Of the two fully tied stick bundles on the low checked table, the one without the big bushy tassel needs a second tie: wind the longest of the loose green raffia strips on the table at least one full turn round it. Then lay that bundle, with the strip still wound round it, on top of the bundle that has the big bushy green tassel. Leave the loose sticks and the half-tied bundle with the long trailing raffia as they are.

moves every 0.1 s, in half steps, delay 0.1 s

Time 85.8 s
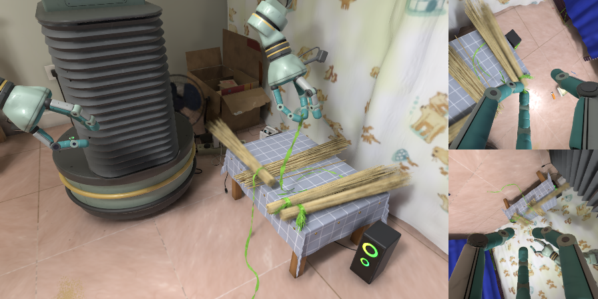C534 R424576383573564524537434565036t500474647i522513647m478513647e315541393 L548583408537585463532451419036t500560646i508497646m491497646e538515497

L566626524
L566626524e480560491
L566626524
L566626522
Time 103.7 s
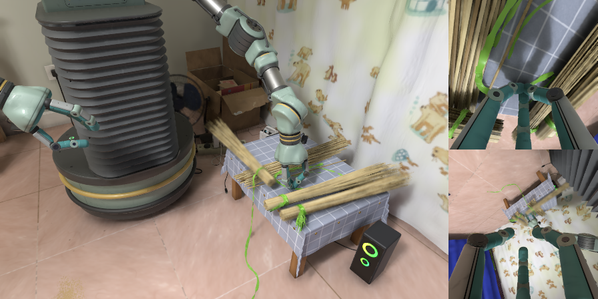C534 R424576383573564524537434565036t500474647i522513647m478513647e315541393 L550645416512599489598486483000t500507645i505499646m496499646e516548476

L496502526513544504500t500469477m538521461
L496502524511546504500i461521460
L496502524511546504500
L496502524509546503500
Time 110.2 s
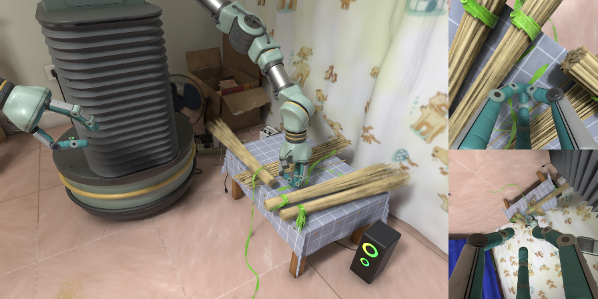C534 R424576383573564524537434565036t500474647i522513647m478513647e315541393 L553644418508599490400508500000t500507645i505498647m496498646e516545472

L501482503497484501500
L504478506495466503500
L506480506494448504500m538521460
L508486509492434506500
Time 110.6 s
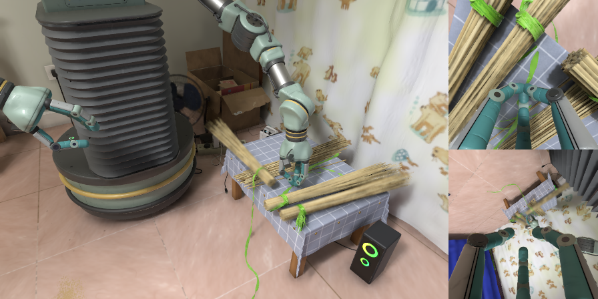C534 R424576383573564524537434565036t500474647i522513647m478513647e315541393 L553643418508599489401507493000t500507646i505498647m496498646e518543474

L508492507491428508500
L508494507491426508500i462521459m537521460
L508496507491428508500
L509494510493428508500
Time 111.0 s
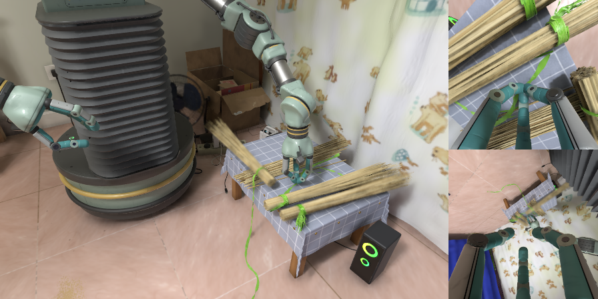C534 R424576383573564524537434565036t500474647i522513647m478513647e315541393 L554641419509599488410503457000t500507646i505498647m496498646e520543476

L508494509493430508500t500472479i464520463m535520464
L506494506494448506500t500478484i470517472m529517473
Lt500484489i477513480m522513481
Lt500490494i485509489m514509489
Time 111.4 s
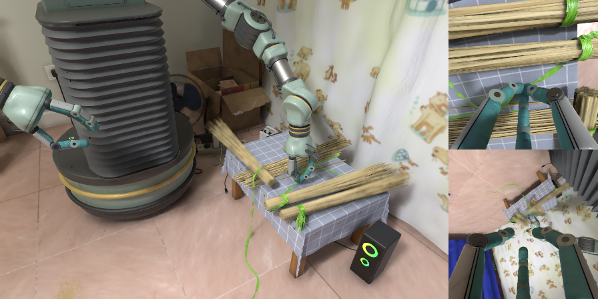C534 R424576383573564524537434565036t500474647i522513647m478513647e315541393 L556641420509599488432497427000t500507646i505499647m495498646e520543477

Lt500496497i493504495m506504495
Lt500499499i497502498m502502498
Li497502497
L499498502500488500500m503502498
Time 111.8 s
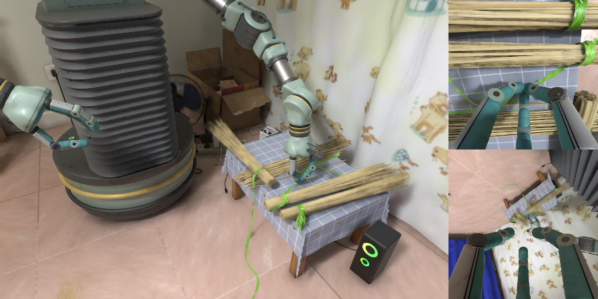C534 R424576383573564524537434565036t500474647i522513647m478513647e315541393 L556641420509599487436496424000t500510646i506499647m494499646e521543478

L499500504499468504500
L498500506498448506500
L497500508497434508500t500501500i501499500m499499500
L497500508497430509500t500499500
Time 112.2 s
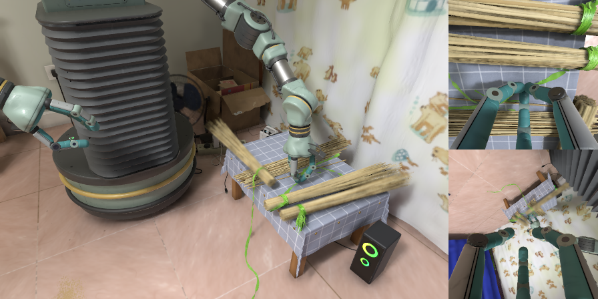C534 R424576383573564524537434565036t500474647i522513647m478513647e315541393 L556642420509599488446495416000t500510646i507499646m494499646e520543477

L499502510497428509500t500499500
L499504508497430509500i499500500m500501500
L499506508497430508500t500498500i498501500
L498508506497440508500i497501500
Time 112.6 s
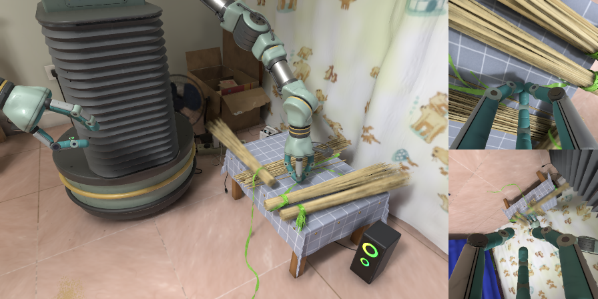C534 R424576383573564524537434565036t500474647i522513647m478513647e315541393 L556642422509599490482492402002t500510646i508497647m493497646e519544477

L498508506496454505500t500498500i501499500m497499500
L497508503497472503500t500497500
Lm498500500
L499500504500494500500t500490493i484509490m514509490
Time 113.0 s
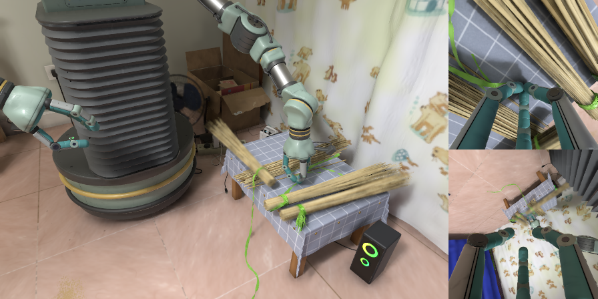C534 R424576383573564524537434565036t500474647i522513647m478513647e315541393 L556644422508599491511490401002t500509647i508497647m491497646e517545475

Lt500479484i471516476m528516476
L497498503t500471476i463521463m536520464
hold
Lm534518467
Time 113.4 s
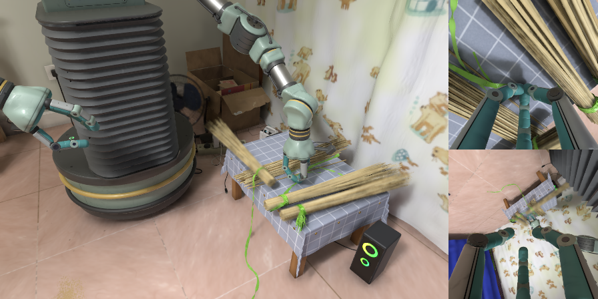C534 R424576383573564524537434565036t500474647i522513647m478513647e315541393 L556645422508599491514490401000t500507645i504498645m494499644e517546475

Lt500472479i466520465
hold
L500498500
Lm535517467
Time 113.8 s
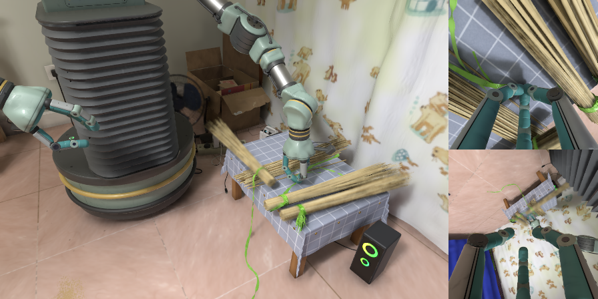C534 R424576383573564524537434565036t500474647i522513647m478513647e315541393 L556645422508599491513490401000t500507645i504498645m494499644e517546475

hold
L494498500500506500500i466520465
L484500497502518501500
L475500494504528499500
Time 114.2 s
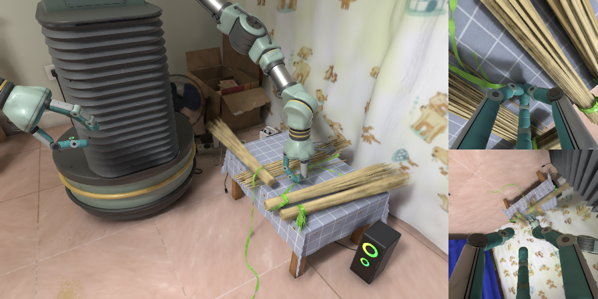C534 R424576383573564524537434565036t500474647i522513647m478513647e315541393 L556645422508599491513490401000t500507645i504498645m494499644e516546474

L469500492504536499500
L466500489504538499500
L467500491504538499500
L466502489504538501500
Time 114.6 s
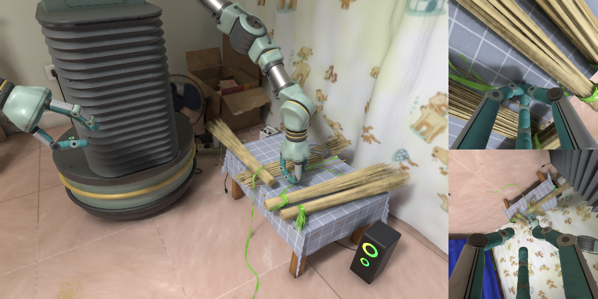C534 R424576383573564524537434565036t500474647i522513647m478513647e315541393 L553645421507599492497492400000t500507645i504498645m494499644e517546474

L465502490506538502500
L465502490506540502500
L465502490506540500500
L471502492504532499500
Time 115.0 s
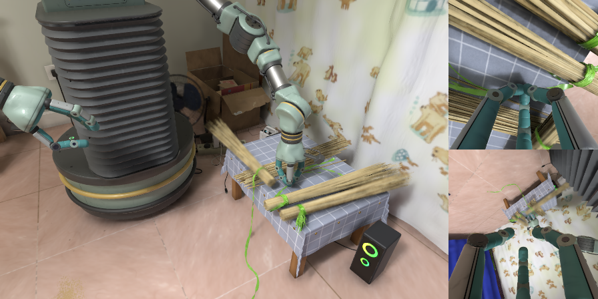C534 R424576383573564524537434565036t500474647i522513647m478513647e315541393 L548645419505600493476495403000t500507645i504498645m494499644e516545473

L479502495502520501500
hold
hold
hold
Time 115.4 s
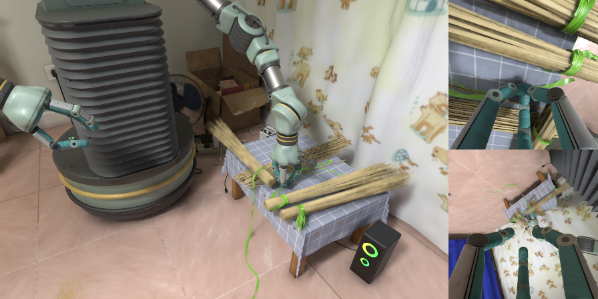C534 R424576383573564524537433565036t500474647i522513647m478513647e315541393 L545645418505600494463496407000t500507645i504498645m494499644e516545472

hold
L494500504502498501500
L494500506503494503500
L490500509505490504500
L492500512506486506500
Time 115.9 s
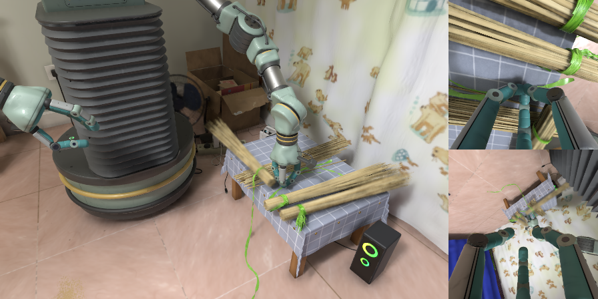C534 R424576383573564524537433565036t500474647i522513647m478513647e315541393 L544645418504600495463497407000t500507645i504498645m494499644e516545472

L492500512504486506500
hold
hold
L499496502500500500500
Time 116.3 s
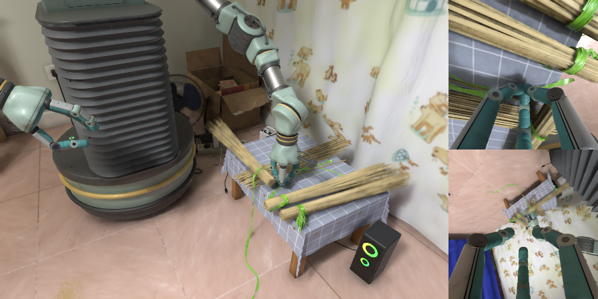C534 R424576383573564524537433565036t500474647i522513647m478513647e315541393 L543645419502600498470498405000t500507645i504498645m494499644e516545472

hold
hold
hold
hold
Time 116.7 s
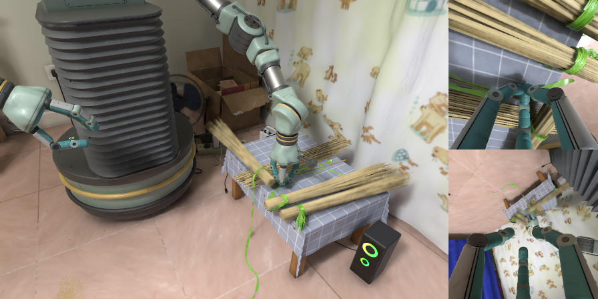C534 R424576383573564524537434565036t500474647i522513647m478513647e315541393 L543645419502600498470498405000t500507645i504498645m494499644e516545472

L500484500
L503466497t500478484i472516473m529514474
L506446489496492501500t500498495i493504491m508502492
L508432484492480499500t500518501i516491501m486489501
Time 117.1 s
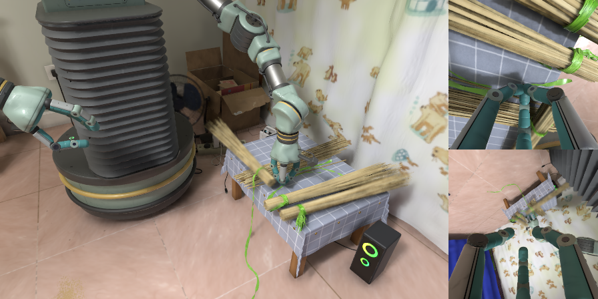C534 R424576383573564524537433565036t500474647i522513647m478513647e315541393 L544642418502600498470498405000t500507645i504498645m494499644e517544472

L506436477487464502500t500522502i522487502m480486503
L504446470482450503500
L501458466478442503500
L502466463477438501500
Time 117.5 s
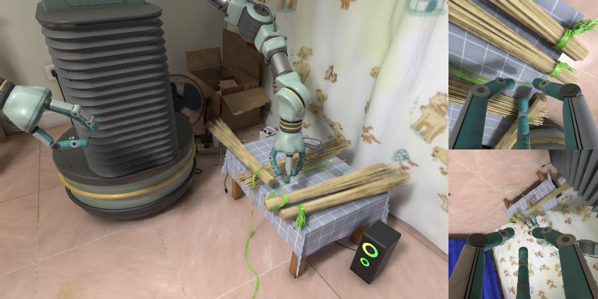C534 R424576383573564524537434565036t500474647i522513647m478513647e315541393 L545633414502600491489491401039t500528646i523487646m477487646e523538477

L502484456477438501500
L503506453477438501500
L502522456480448502500
L501526466485460501500
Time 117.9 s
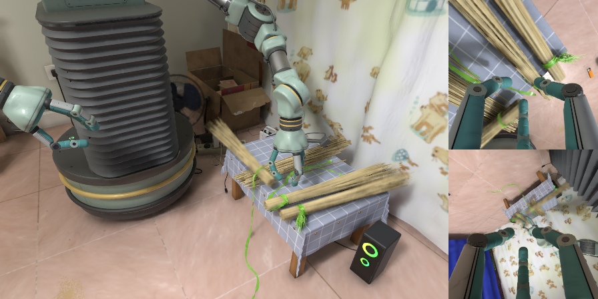C534 R424576383573564524537434565036t500474647i522513647m478513647e315541393 L546631407507598480522479405044t500530647i526485646m474485647e524539478

L501516479
L499508489496488501500
L499500497498496499500
hold
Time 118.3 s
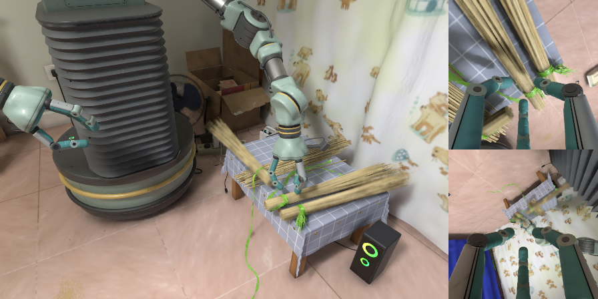C534 R424576383573564524537434565036t500474647i522513647m478513647e315541393 L546634403509597476535474410044t500530647i526485647m474485647e520542475

hold
hold
L500500500t500508500i506496500m493496500
L500504500
L498508499502502501500
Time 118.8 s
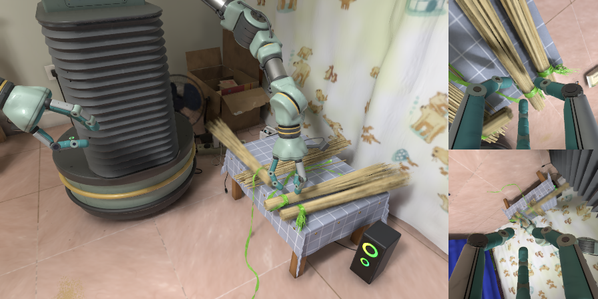C534 R424576383573564524537434565036t500474647i522513647m478513647e315541393 L546634403510597476535474410046t500531647i527484647m473485647e520542475

L497512501
L497516501504502501500
L499520502
L500522500
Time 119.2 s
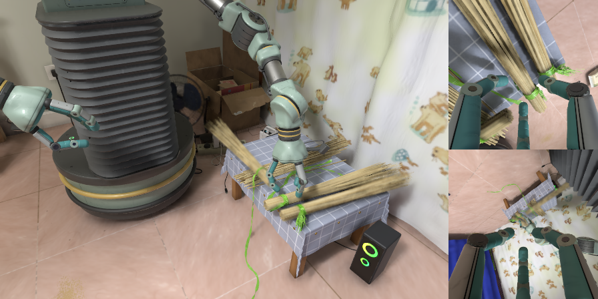C534 R424576383573564524537434565036t500474647i522513647m478513647e315541393 L546637403509597477535475410059t500537647i532481647m467481647e518544473

L500524500
L499524502
L497522503
L499518504500500500500
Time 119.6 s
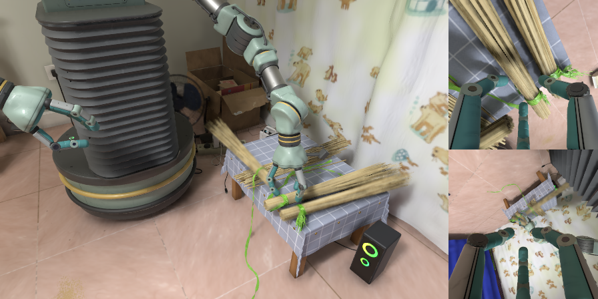C534 R424576383573564524537434565036t500474647i522513647m478513647e315541393 L546641403509597478535476409059t500537647i532481647m467481647e513546469

L497514503
hold
hold
hold
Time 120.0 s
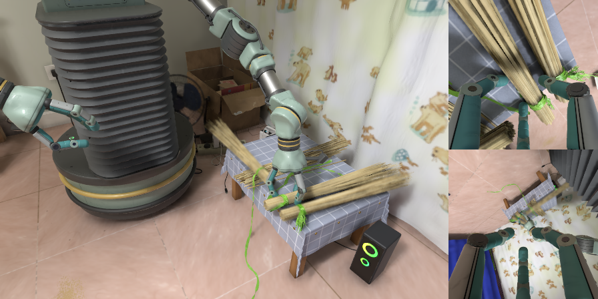C534 R424576383573564524537434565036t500474647i522513647m478513647e315541393 L546644403508597478535476409059t500537647i532481646m468481647e510548467

hold
L497498501t500495500i496502500m504502500
hold
L499496502t500495500i496502500
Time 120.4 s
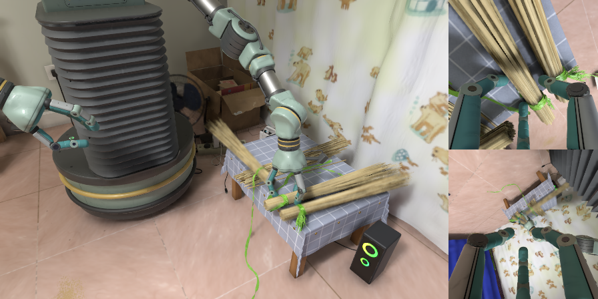C534 R424576383573564524537433565036t500474647i522513647m478513647e315541393 L546644403508597478535477409058t500537647i532481646m468482646e510548466

L499496502t500501500i496502500m504502500
Li496502500m504502500
Li496503500m504502500
Li496503500m504502500
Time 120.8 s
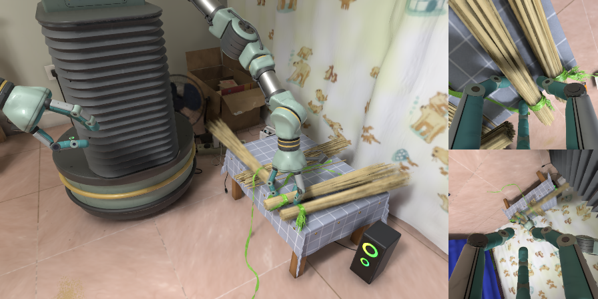C534 R424576383573564524537433565036t500474647i522513647m478513647e315541393 L546644403508597478535476409049t500534647i527484646m472484646e510548466

Li496503500m504502500
Li496503500m504502500
Li496503500m504502500
Li496503500m504502500
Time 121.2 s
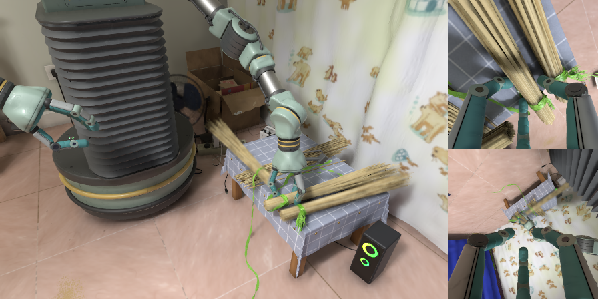C534 R424576383573564524537434565036t500474647i522513647m478513647e315541393 L546644403509597478535476409044t500536647i523486647m477486646e510548466

Li495503500m504503500
Li495503500m504503500
Li495503500m500501500
Li494504499m499500500
